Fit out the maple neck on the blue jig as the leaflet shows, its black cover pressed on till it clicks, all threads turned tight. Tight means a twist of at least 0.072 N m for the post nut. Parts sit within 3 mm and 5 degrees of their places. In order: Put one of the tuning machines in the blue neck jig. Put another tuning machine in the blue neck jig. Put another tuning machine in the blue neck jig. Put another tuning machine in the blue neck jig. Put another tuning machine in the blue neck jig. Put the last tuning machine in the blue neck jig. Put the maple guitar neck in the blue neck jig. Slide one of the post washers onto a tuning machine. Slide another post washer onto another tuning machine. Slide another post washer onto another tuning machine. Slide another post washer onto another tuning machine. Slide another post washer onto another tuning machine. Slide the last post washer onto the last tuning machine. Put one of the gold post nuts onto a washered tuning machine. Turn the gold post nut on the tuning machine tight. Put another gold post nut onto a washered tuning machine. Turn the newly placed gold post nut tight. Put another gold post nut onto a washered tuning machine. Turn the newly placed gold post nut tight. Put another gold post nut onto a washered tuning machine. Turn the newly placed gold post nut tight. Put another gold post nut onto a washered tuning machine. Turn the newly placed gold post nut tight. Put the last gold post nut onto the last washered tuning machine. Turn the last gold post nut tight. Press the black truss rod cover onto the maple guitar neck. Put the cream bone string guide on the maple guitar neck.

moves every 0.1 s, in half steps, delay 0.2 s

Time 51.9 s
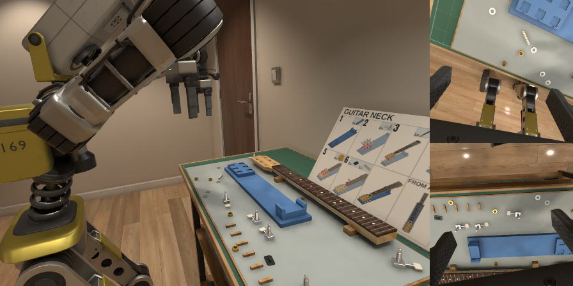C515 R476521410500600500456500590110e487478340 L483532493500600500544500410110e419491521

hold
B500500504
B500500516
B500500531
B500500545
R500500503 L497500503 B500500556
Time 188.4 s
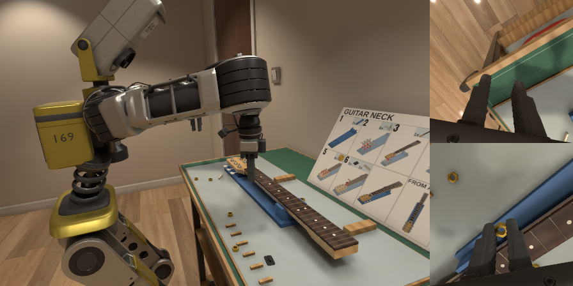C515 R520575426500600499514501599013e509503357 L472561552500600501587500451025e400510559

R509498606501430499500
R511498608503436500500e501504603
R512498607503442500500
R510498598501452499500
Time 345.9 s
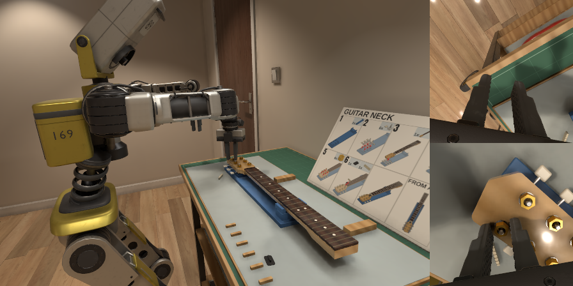C515 R510583496500600500596500473021e501517425 L472561552500600501587500451025e400508559

R501500501501386501500
R500500500501386499500
R500500500501388499500
R500500500500388500500
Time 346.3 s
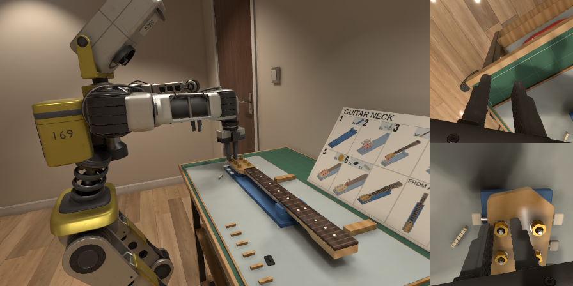C515 R510583496500600500582500557021e501517426 L472561552500600501587500451025e400508559

R500500500499386501500
R500500500500386500500
R500500500501386501500
R500500500501386501500
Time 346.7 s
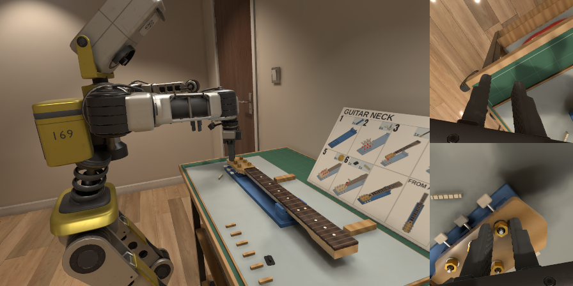C515 R510583496500600500510500600021e501518425 L472561552500600500587500451025e400508559

R500500500500406500500
R500500500500450500500
hold
hold
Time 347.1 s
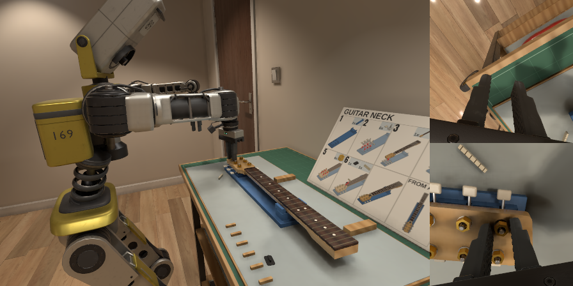C515 R510583496500600500440500580021e501518425 L472561552500600501587500451025e400508559

R500500500499500499479
hold
R500500500500500500500
hold
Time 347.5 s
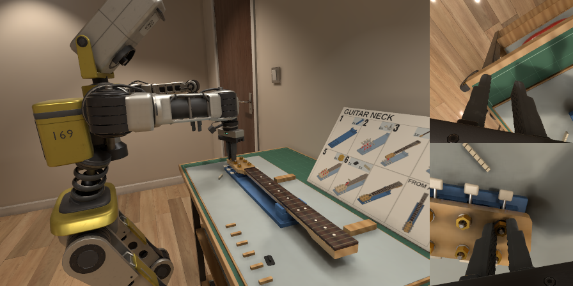C515 R510583496500600500437500578013e501518425 L472561552500600501587500451025e400508559

R500500500500504500500
R500500500500540500500
R500500500500584500500
R500500500500608500500
